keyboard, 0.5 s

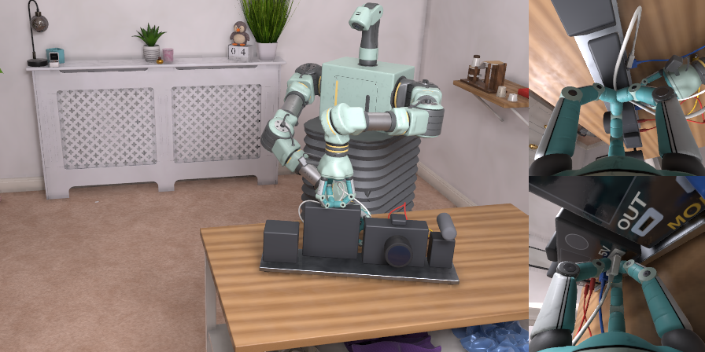R 314 809 1580, 31 19 -93, -2 98 19, 2, tips 0 -17 143, 3 3 146, -5 3 147. L 196 690 1549, -1 100 -1, -17 1 99, 0, tips 0 7 132, 6 -4 132, -6 -4 132. Base. Camera 854, 1 36 93, 100 -2 0

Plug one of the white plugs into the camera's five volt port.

R> d1 f1 w9 z46 L> a1 r23 s1 z12
